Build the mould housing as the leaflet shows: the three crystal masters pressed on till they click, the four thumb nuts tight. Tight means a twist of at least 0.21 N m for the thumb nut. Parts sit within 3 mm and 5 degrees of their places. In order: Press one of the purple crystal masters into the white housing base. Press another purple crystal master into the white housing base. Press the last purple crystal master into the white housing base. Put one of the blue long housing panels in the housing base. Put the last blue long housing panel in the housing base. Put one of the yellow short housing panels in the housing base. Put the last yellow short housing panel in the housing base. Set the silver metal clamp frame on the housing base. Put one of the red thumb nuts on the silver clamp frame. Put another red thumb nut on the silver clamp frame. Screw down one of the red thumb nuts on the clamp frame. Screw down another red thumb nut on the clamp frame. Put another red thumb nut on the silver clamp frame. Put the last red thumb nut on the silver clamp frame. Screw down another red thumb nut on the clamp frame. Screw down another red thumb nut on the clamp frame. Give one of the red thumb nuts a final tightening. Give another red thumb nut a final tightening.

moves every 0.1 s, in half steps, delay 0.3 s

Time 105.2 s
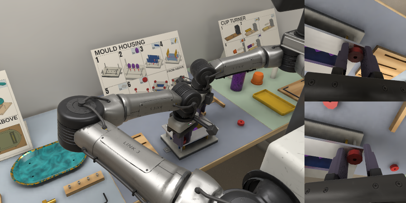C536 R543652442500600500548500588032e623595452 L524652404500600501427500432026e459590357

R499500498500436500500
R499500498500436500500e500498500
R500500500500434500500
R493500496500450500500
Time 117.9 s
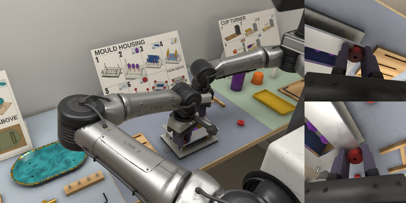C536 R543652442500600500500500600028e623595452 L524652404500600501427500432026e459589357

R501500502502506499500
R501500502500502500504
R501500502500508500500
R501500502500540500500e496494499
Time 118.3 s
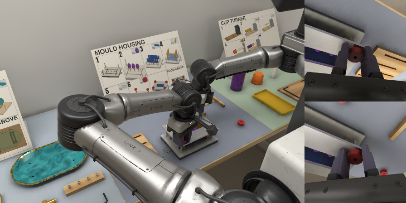C536 R543652442500600500538500592026e623595452 L524652404500600501427500432026e459589357

R501500502500568500500
R499500502502554499500
R501500502502524499500
hold
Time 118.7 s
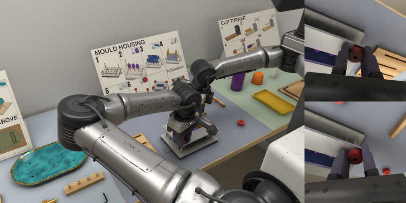C536 R543652442500600500554500584028e623595452 L524652404500600501427500432026e459589357

R501500502
hold
hold
R501500502500500500510
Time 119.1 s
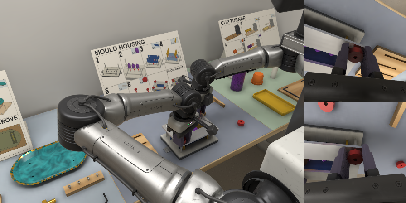C536 R543652442500600500568500573027e623595452 L524652404500600501427500432026e459589357

R501500502500500500505
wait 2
R499500498500486500500
R499500498500462500500
R499500498500446500500
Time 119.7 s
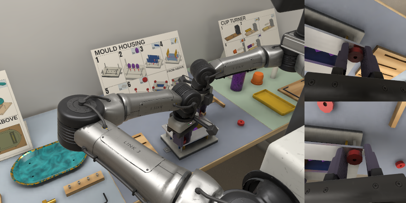C536 R543652443500600501568500573032e623595452 L524652404500600501427500432026e459589357

R500500500500440500500
R500500500500438500500
R499500498500438500500
R499500498500440500500
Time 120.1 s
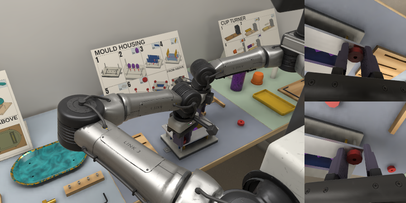C536 R543652442500600501544499590032e623595452 L524652404500600501427500432026e459589357

R500500500500440500500e496496499
R500500500500440500500
R499500498500440500500
R492500494498452501500
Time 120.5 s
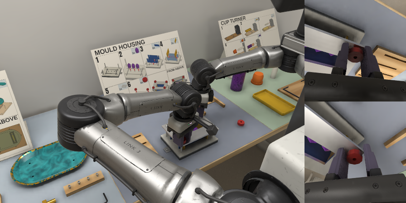C536 R543652442500600501500499600032e624595452 L524652404500600501427500432026e459590357

R478500487
R492498492500494500500
R531498507
R546500519
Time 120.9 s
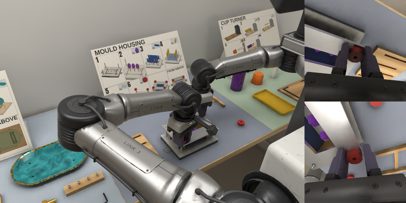C536 R542652442499600500462500593032e622596452 L524652404500600501427500432026e459590357

R523500519
R486500508
R451500488
R447500481
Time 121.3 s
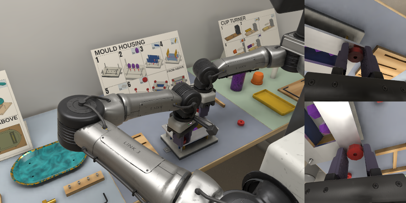C536 R547652444499600500462500592032e628595452 L524652404500600501427500432026e459590357

R468498479
R506498490
R544500509e545490505
R547500523
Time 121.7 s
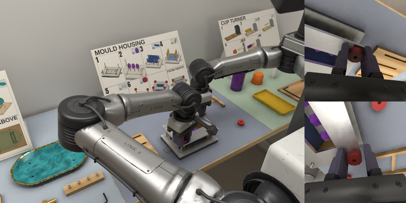C536 R540652441500600500461500592032e620596451 L524652404500600501427500432026e459590357

R524502521
R485500506
R451500488
R447500481
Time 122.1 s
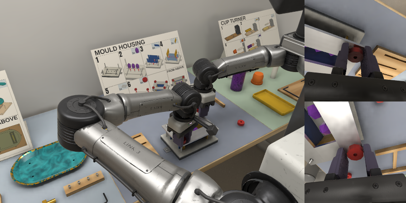C536 R547652444500600500462500592032e627595452 L524652404500600501427500432026e459590357

R468498479500502500497
R506498490
R544500509500500500500
R549502522
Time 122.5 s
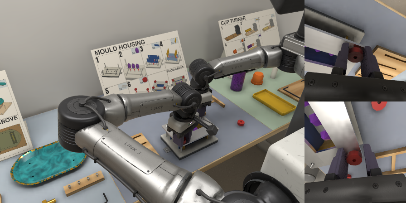C536 R540652441500600500462500592032e620595451 L524652404500600501427500432026e459590357

R524500521
R486500508
R452500490
R445500485
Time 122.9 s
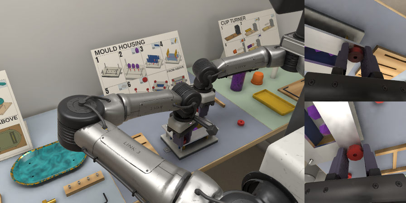C536 R547652444500600500462500592030e627595452 L524652404500600501427500432026e459590357

R459498492
hold
hold
hold
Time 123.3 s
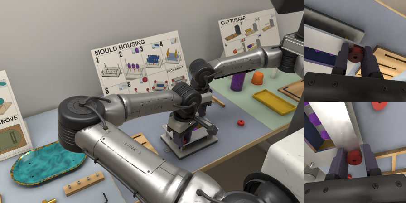C536 R540652441501600499461501592032e620596451 L524652404500600501427500432026e459590357

R505498505502506501500
R516500506502510501500
R518500508501510502500
R514500505500510500489
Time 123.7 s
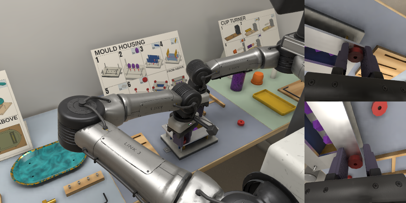C536 R540652441501600499462501593031e620596451 L524652404500600501427500432026e459590357

hold
hold
hold
hold
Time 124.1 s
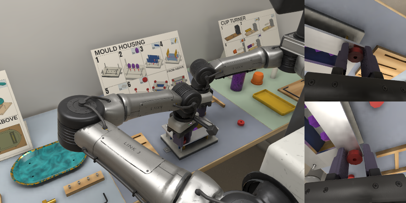C536 R543652442500600500469500595030e623596452 L524652404500600501427500432026e459590357

hold
R499500502500508500500
R499500502500546500500
R499500502502586501500e500494500
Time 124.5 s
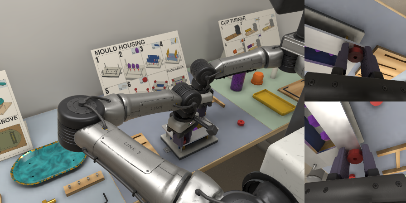C536 R543652442500600500469500595027e623596452 L524652404500600501427500432026e459590357

R499500502502606501500
R499500502500602500500
R499500502500568500500
R499500502502528499500
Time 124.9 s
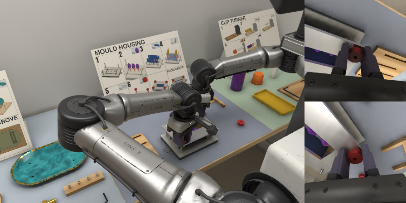C536 R543652442500600500509500600028e623595452 L524652404500600501427500432026e459589357

hold
R501500502500504500504
L500500500
hold
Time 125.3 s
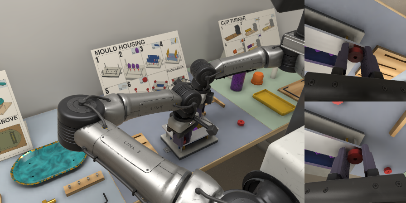C536 R543652442500600500547500588026e623595452 L524652404500600501427500432026e459589357

hold
hold
R499500502500502500510 L500500500500500500510
hold
R500500500500500500500
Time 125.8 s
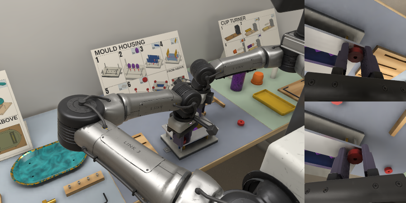C536 R543652442500600500547500588026e623595452 L524652404500600501427500432026e459589357

hold
hold
R500482500
R504460501500498500500
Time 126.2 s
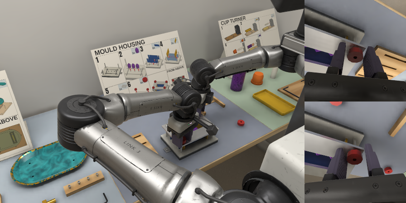C536 R543652442500600500547500588036e623595452 L524652404500600501427500432036e459589357

R536466503500474500500
R573490504500442500500 L500498500
R600512505500424500500 L502478499500498500500
R611522504500418500500 L502454501500492500500
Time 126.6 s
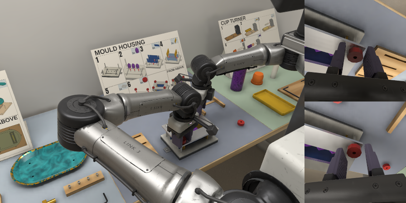C536 R546647443500600500541500591036e627592452 L523652404500600501427500432036e459589357

R609526507500418500500 L499458521500464500500
R607526507500418500500e609512482 L496480540498428501500
R601528507500422500500e604508477 L497498552498408499500
R594532505499428498500 L498504554500402500497
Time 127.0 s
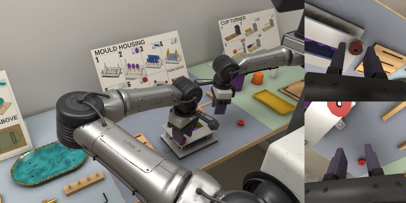C536 R568650444499600501483499599036e649595451 L523645406500600501435500424036e459586357

R565538502499450498500 L497508552500402500500
R531540500500474500500 L495506553500400500500
R508526500500490500500 L493504553502402499500e524496523
R501510502e498504501 L496504555502402501500
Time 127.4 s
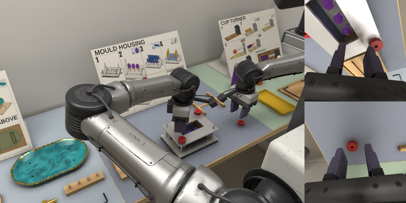C536 R587657445499600500438499578036e668598446 L523646417500600499500499400036e464586363

L498504554501402502500
L499504554500402500500
L498506554500402500500
R499500498 L495506553500402500500
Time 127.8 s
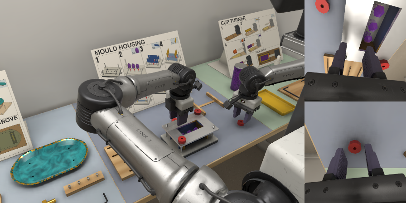C536 R588661445499600500434499575036e669599446 L522647429500600500568500426033e470585368

L495506553502402501500
L497508552502402501500
L500524548500410500500
L498544542500424500500
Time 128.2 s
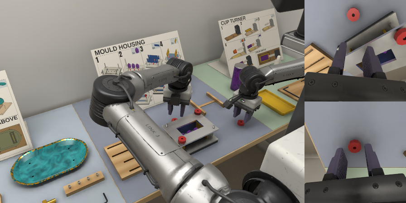C536 R588661445500600500435499576036e669599446 L521648440500600500600500491033e476586374

L498554525500452500500
L500554508
L500536500
Le502498501
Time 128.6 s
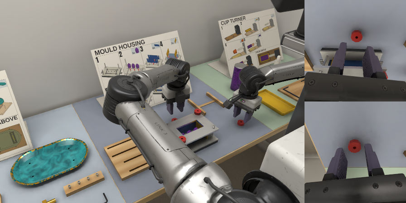C536 R589661445500600500435499576036e669599446 L521657449501600499589500545033e483591379

L498500501502500501500
hold
L500500500500500500500
R500502500 L500502500
